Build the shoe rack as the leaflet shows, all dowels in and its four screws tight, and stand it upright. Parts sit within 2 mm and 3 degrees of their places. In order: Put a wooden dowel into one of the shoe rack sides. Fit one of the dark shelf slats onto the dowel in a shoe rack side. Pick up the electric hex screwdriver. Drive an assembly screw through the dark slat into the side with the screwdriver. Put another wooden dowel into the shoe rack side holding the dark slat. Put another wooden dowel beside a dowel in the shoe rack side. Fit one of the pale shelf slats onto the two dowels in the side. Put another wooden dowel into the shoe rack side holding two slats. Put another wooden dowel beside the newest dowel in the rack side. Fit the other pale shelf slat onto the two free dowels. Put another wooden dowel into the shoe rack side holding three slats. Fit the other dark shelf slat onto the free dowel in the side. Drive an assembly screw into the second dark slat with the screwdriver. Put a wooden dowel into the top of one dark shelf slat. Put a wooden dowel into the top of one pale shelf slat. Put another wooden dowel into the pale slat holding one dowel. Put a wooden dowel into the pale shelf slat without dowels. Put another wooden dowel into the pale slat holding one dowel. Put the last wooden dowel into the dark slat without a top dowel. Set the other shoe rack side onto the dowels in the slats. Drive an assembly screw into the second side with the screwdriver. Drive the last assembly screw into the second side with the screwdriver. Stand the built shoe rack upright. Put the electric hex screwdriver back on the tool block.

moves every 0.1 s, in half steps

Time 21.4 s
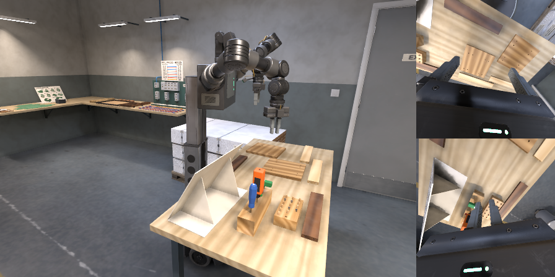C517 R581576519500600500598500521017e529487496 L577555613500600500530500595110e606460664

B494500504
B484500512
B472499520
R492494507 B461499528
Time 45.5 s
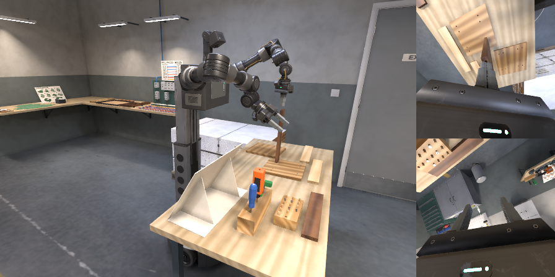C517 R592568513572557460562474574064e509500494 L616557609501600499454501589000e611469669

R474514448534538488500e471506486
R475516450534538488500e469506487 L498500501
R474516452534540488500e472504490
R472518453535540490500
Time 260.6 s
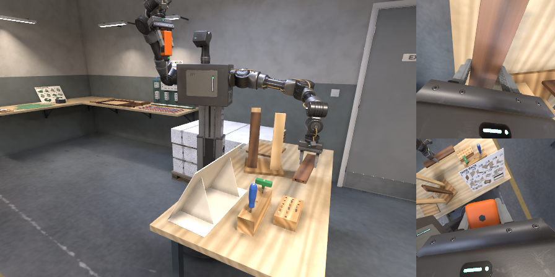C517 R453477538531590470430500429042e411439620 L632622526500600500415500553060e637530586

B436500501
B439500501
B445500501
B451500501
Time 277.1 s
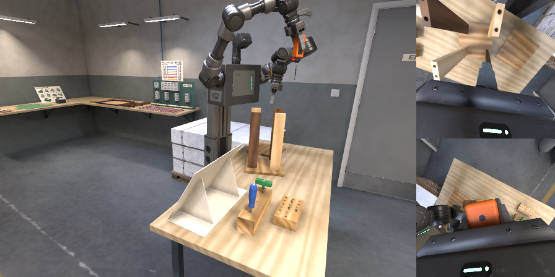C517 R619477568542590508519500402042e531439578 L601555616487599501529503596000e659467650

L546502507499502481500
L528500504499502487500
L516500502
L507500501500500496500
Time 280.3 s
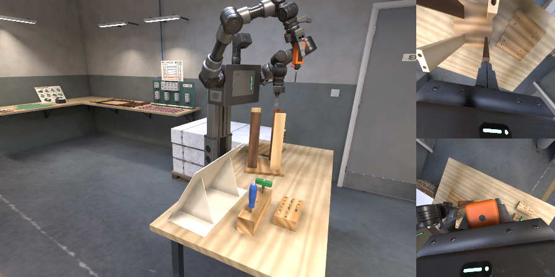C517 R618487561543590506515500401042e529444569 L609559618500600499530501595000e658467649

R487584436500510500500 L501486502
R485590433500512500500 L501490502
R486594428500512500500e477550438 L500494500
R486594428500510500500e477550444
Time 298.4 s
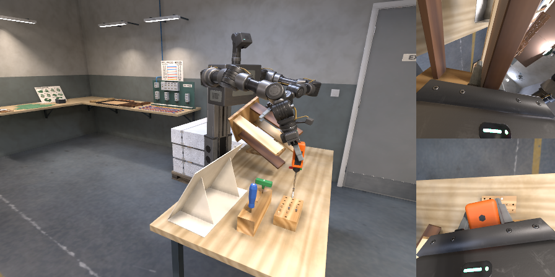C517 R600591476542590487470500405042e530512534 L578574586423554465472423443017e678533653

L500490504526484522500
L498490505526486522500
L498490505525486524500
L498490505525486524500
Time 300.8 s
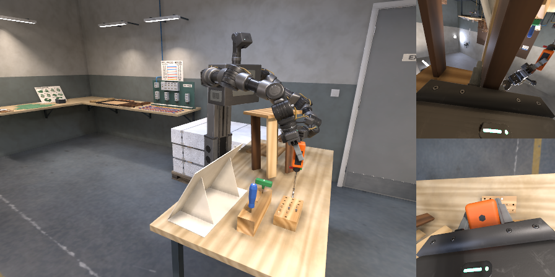C517 R600591477542590487470500405042e530512534 L611594568410501457543494410017e670564662

L507524495508500503500
L503520497507500501500
L497516499506500500500
L496510502
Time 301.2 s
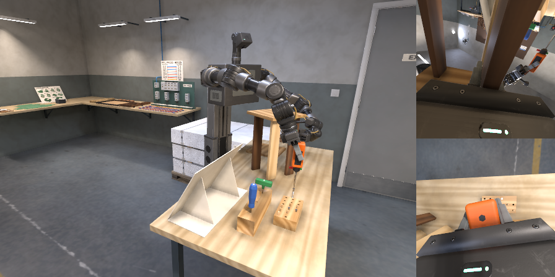C517 R600591477542590487470500405042e530512534 L613597566410498456544500410017e667565660

hold
hold
hold
R499488507
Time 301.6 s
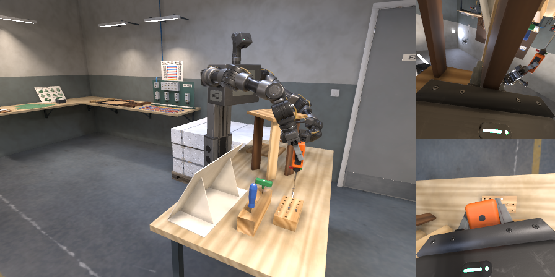C517 R600591477542590487470500405042e530512534 L613597566410498456544500410017e667565660

R501480513
R504466524501500502500
R506454536502498504500
R511438547502498504500
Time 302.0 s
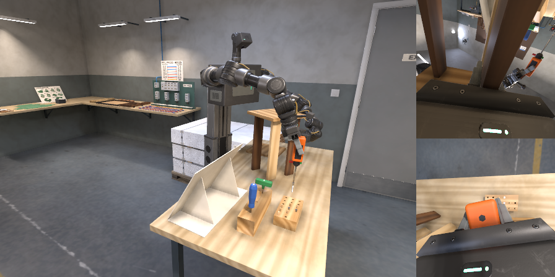C517 R601584482540591488471500404042e529507533 L613597566410498456544500410017e667565660

R515426557502498504500
R518416566502498504500
R521410572502496504500e490432513
R522406575e493430516
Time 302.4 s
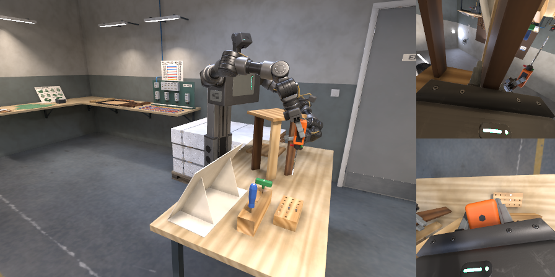C517 R605571492538592489472500404042e526495534 L613597566410498456544500410017e667565659

R523404577e497432519
R523406577501498502500e500438522
R523406577e508438525
R524406579501496502500e510440529
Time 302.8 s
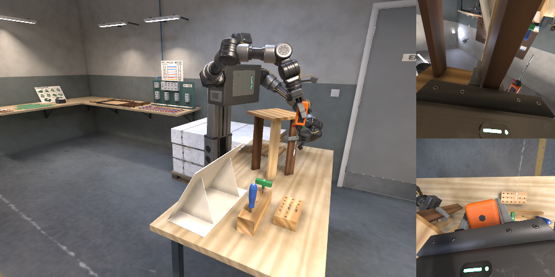C517 R610550509537592489473500404042e526482538 L613597566410499457543500410017e667565660

R524408579e512442530
R526408580e514444533
R526408580e517444536
R526410584e518446538
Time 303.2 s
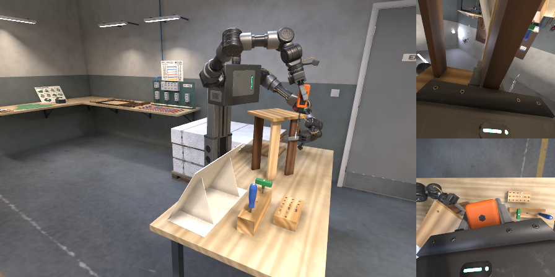C517 R616533524537592490474500403042e529471545 L613597566410498457543500410017e667565660

R527414586501500497500e519448540
R527418588e520450544
R528420590e523452547
R528426590499500498500e526454548
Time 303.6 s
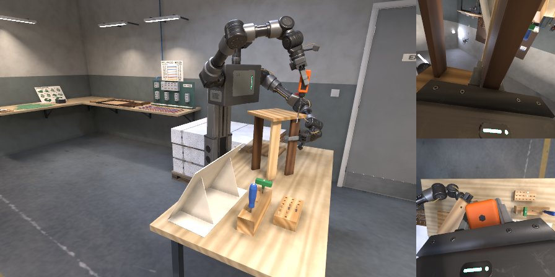C517 R621519539538592490474500403042e533461553 L613597566410499457543500410017e667565659

R531430596498500496500e528456551
R533444601498502496500e528460553
R533458601e525460557
R530480594498504496500e524468548
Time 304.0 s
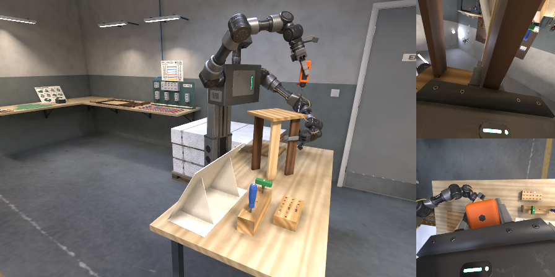C517 R629507561540591489473500404042e538453564 L613597566410499457543500410017e667565660

R524498579498504496500e522484532
R515512559e519500514
R508516540501502497500e516504507
R504514524e510504503
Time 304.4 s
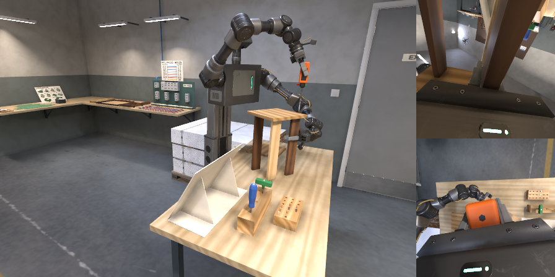C517 R632510571541590487470500405042e542451568 L613597566410499456544500410017e667565660

R502508514
hold
R498498505
R497498503500502500500
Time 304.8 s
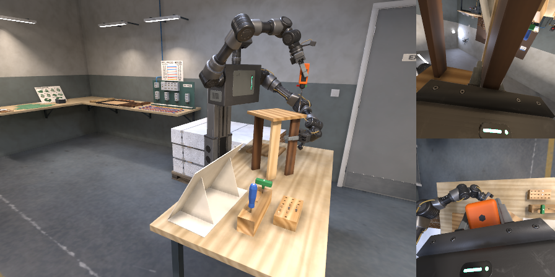C517 R633511573542590487470500405042e543452568 L613597566410499456544500410017e667565660

R496498502
hold
hold
L493506505501500497500
L493506505501498497500
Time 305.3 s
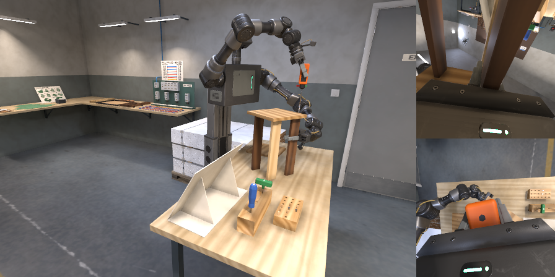C517 R633511572541590487469500405042e543452568 L613597566410498456544500410017e667565660

hold
L491504504500498496500
L493504503
hold
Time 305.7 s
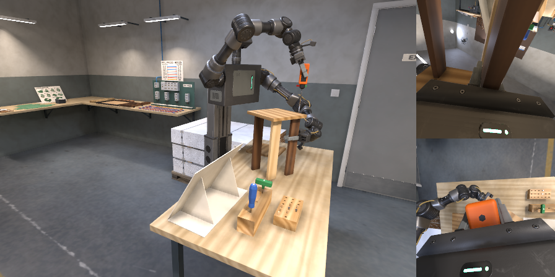C517 R633511573541590487469500405042e543452568 L614597566411498455545500411017e667566660

hold
R493502503
R492506506
R493510505
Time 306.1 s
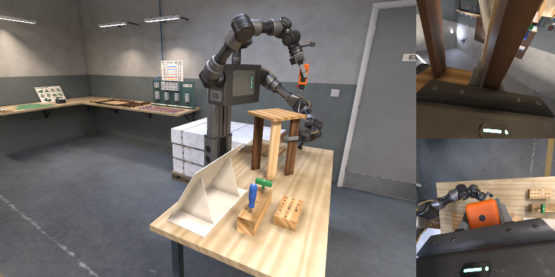C517 R632512573541590487469500405042e543452568 L614597566411499455545500411017e667566661

R495508504
R496508502
R496508502
R496506502
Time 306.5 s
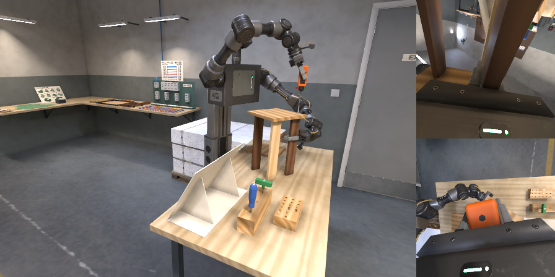C517 R632514573541590487469500405042e543453566 L614597566411499455545500411017e667566661

R496504502
hold
R499500503
hold
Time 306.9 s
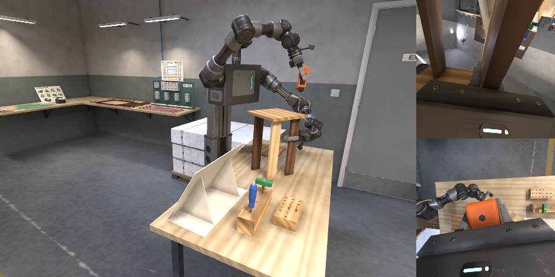C517 R632515573541590487469500405042e543454566 L614597566411499455545500411017e667566661

hold
R496496502
hold
hold
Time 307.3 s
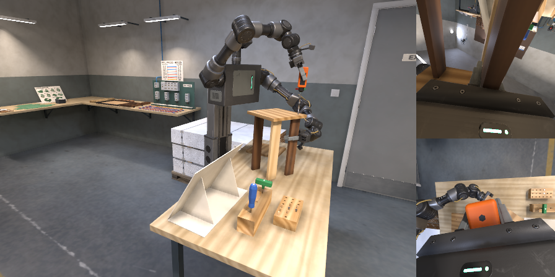C517 R632515573541590487469500405042e543454566 L614597566411499455545500411017e667566661

R494496502
hold
R494496502
hold
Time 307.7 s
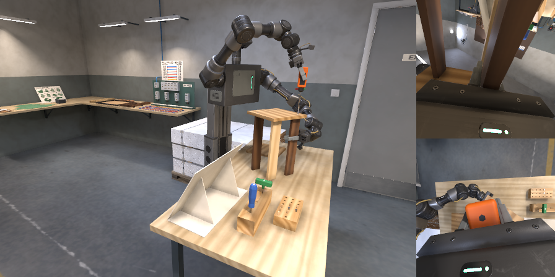C517 R632515573541590487469500405042e543454566 L614597566411499455545500411017e667566661

hold
hold
R496504502
R496512502
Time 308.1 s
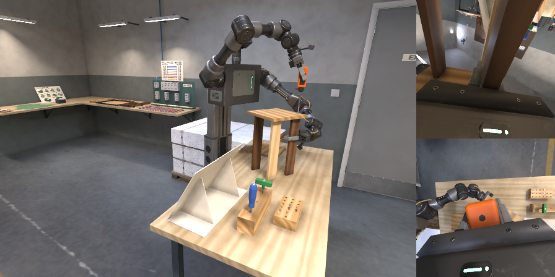C517 R632515573542590487469500405042e543454566 L614597566411499455545500411017e667566661

R496524502
R496528502
R496522502
R496520502
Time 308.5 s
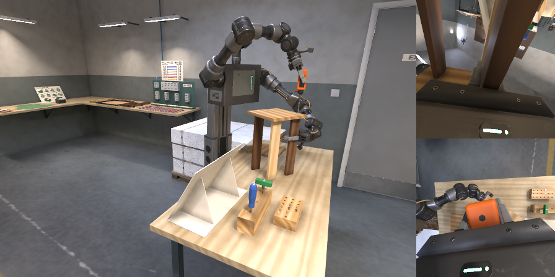C517 R631519573543589487470500405042e543456564 L614597566411499455545500411017e667566660

hold
R499522498502500504500
R498522496
R497524497
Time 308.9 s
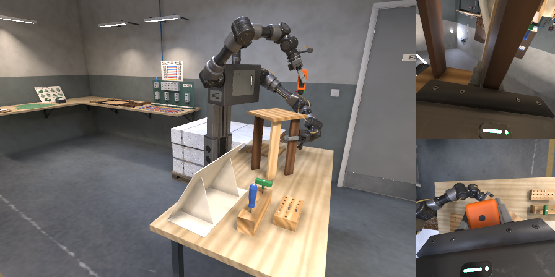C517 R632519574543589487471500404042e543456564 L613597566411499455545500411017e667566660

R497524497
hold
R499524498
R497524499
